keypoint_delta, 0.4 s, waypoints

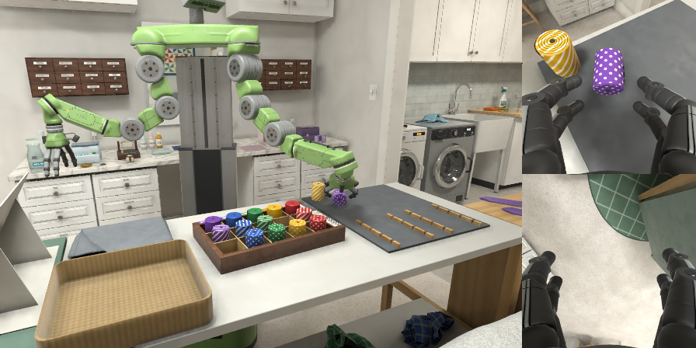R -820 355 1378, 0 100 0, 3 0 -100, 126, tips 18 -74 147, 18 74 147, -18 74 147, -18 -74 147. L 315 453 1334, 15 66 74, 98 0 -19, 67, tips 19 42 147, 18 -41 147, -18 -41 147, -18 42 147. Base. Camera 535, 0 27 96, 100 1 0

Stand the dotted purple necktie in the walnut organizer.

R500500500t500500500i500500500m500500500r500500500 L508540546503500499494501500t500500500i500500500m500500500r500500500 B500500500
